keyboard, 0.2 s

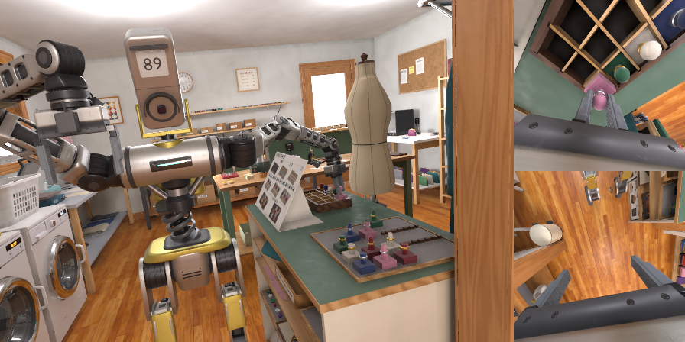R -340 61 569, 0 100 0, 97 0 23, 110. L 339 366 1337, 12 98 -12, 73 0 69, 23. Base. Camera 447, -2 17 98, 99 12 0

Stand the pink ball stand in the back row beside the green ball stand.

L> d1 f5 w1 x23
